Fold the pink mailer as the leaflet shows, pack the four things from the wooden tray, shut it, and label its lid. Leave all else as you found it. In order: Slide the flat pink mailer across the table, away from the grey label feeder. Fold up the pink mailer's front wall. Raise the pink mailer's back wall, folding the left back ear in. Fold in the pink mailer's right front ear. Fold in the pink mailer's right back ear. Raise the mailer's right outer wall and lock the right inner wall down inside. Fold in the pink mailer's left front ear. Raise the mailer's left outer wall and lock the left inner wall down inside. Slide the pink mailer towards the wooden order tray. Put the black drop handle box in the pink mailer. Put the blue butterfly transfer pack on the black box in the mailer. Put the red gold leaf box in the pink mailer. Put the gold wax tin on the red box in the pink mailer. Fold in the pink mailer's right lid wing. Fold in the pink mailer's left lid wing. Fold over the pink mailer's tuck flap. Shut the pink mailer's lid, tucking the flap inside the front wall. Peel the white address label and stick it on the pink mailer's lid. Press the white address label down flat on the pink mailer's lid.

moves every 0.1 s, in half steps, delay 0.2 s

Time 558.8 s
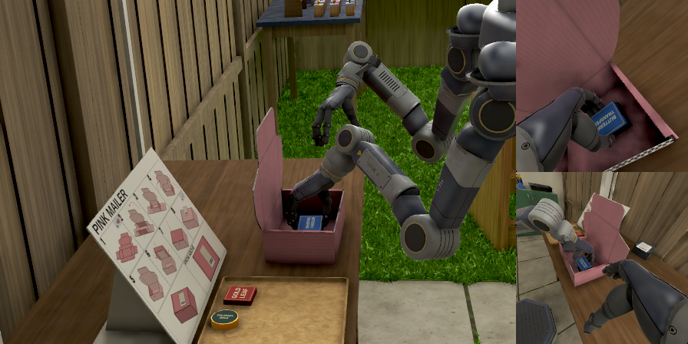C520 R545657725514590459413491451096t515488623i521606624m504607625r487607622l472604602e606668736 L518692675500600500598500479053t516487625i521419625m504420625r488421622l473423609e575672605

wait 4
Lt499493500i500503500m501503500
Lt500499500i500501500m500501500r500501500
Lt500501500i500499500m500499500r500498500l500498500
Lt500502500i500497500m500497500r500497500l500497500
Lt500503500i500496500m500496500r500495500l500495500
Lt500507500i500493500m500493500r500491500l500491500
Li500494500m500493500r500492500l500490500
hold
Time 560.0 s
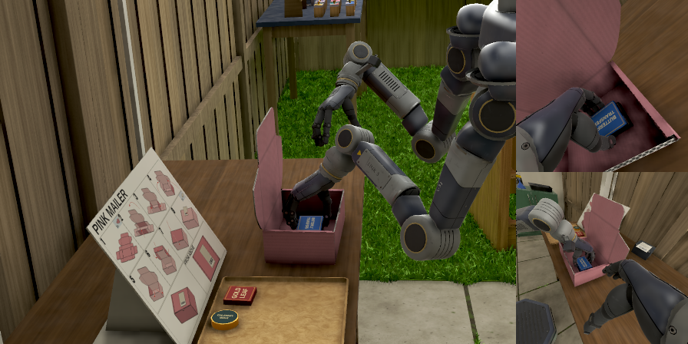C520 R545657725514590459413491451096t515488623i521606624m504607625r487607622l472604602e606668736 L518692675500600500598500479059t516490625i521416625m504417626r487418622l473420610e575673604

Lt499501500l500497499
Ll500497499
hold
hold
L504488499
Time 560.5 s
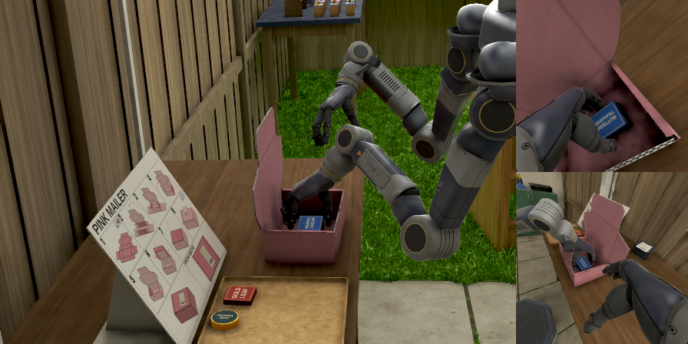C520 R545657725514590459413491451096t515488623i521606624m504607625r487607622l472604602e606668736 L518692675500600500598500479071t515496625i521410625m504410626r487410622l473412609e575673604

L504464499
L500438494t500504500i500496500m500496500r500496500l500497499
L499420486
L498422468500502500500
L496440446500510500500
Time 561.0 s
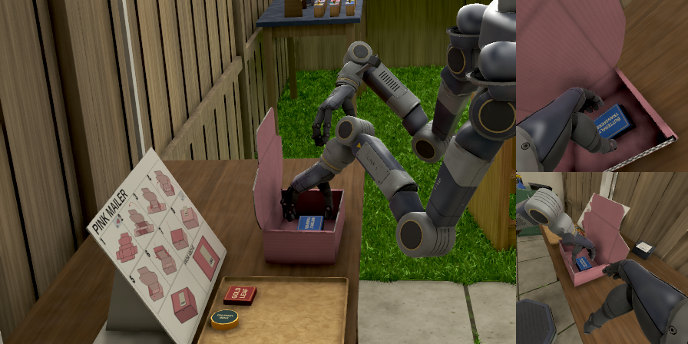C520 R545657725514590459413491451096t515488623i521606624m504607625r487607622l472604602e606668736 L518684675500600500598500479073t515497625i521410626m504410626r487409622l472407608e572671606

L494462425500516500500e500506461
L495480410500518500500
L494488403500522500500
L494490402500522500500
L494492402500522500500
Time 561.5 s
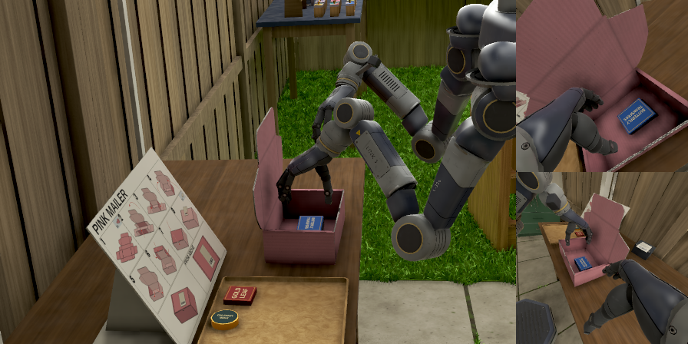C520 R545657725514590459413491451096t515488623i521606624m504607625r487607622l472604602e606668736 L517670659500600500595500470079t515500625i521407626m504407626r487406622l472405607e571671600

L494492402498522501500
L492490402498522501500
L492490404499522498500
L489492412499522498500
L484496427500524500500
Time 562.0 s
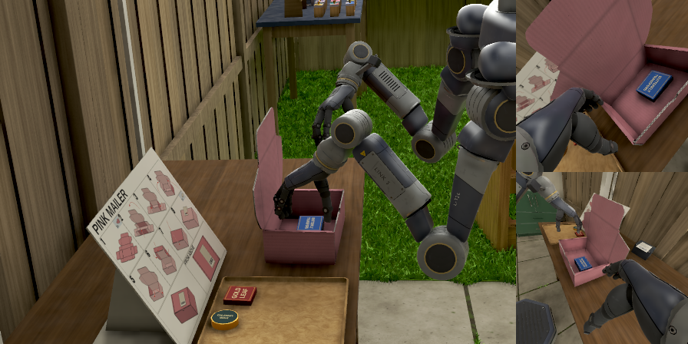C520 R545657725514590459413491451096t515488623i521606624m504607625r487607622l472604602e606668736 L514668632499600500587501450079t515500625i521407626m504407626r487406622l472405607e579675590

L479498446500528500500
L472500466498530501500
L468502478498532501500
L465502482500532500500
L466502483500532500500
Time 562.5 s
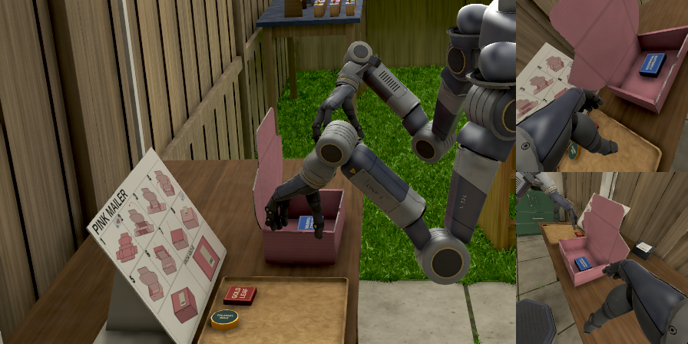C520 R545657725514590459413491451096t515488623i521606624m504607625r487607622l472604602e606668736 L509667615500600500572500430079t515500625i521407626m504407626r487406622l472405607e575672584

L466502483500532500500
L466502483501532502500
L466502483501532502500
L467504483500532500500
L467504483500532500500
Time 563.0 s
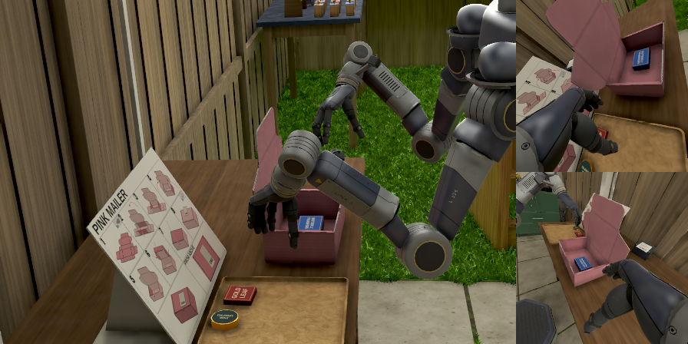C520 R545657725514590459413491451096t515488623i521606624m504607625r487607622l472604602e606668736 L499668610500600500547500411079t515500625i521407626m504407626r487406622l472405607e565666580

L466502483500532500500
L466502483498532501500
L466502485499532503500
L466502485501532502500
L466502483500532500500
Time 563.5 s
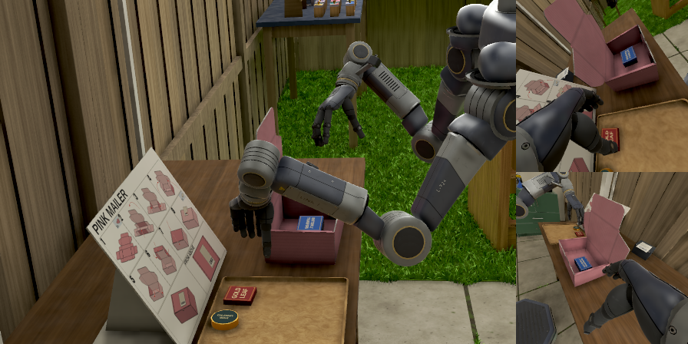C520 R545657725514590459413491451096t515488623i521606624m504607625r487607622l472604602e606668736 L489669606501600500517500401079t515500625i521407626m504407626r487406622l472405607e554656576

L466502483500532500500
L468502485500530500500
L475502486501524502500
L486500491501516502500
hold
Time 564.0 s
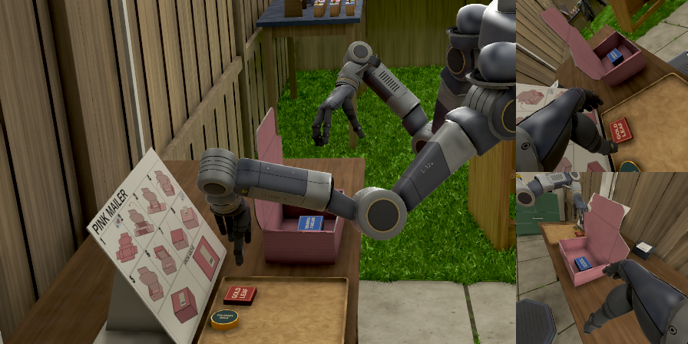C520 R545657725514590459413491451096t515488623i521606624m504607625r487607622l472604602e607668736 L479670602501600500487500401079t515500625i521407626m504407626r487406622l472405607e543642575

hold
L502498499498500501500
hold
hold
L503500501
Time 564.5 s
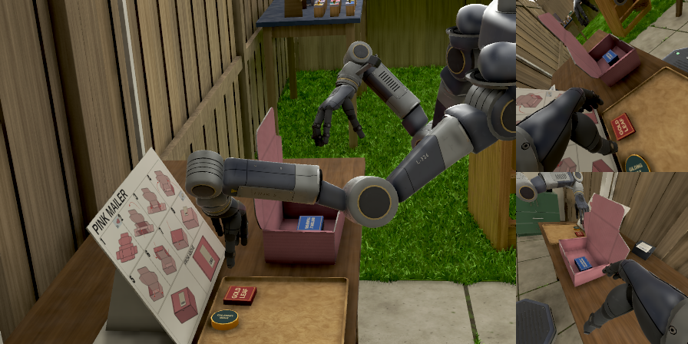C520 R545657725514590459413491451096t515488623i521606624m504607625r487607622l472604602e607668736 L477670601500600500479500402079t515500625i521407626m504407626r487406622l472405607e540637576

hold
L503500503
hold
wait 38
L505540502
L506580504
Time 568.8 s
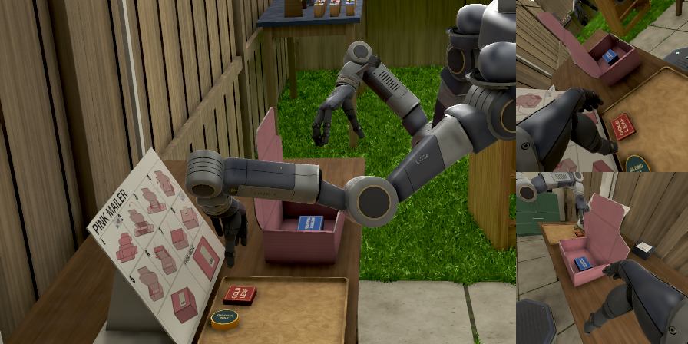C520 R545657725514590459413491451096t515488623i521606624m504607625r487607622l472604602e607668736 L477671601500600500479500402079t515500625i521407626m504407626r487406622l472405607e541638576

L506596504
L505588502
L505568502
L504542500
L502518499
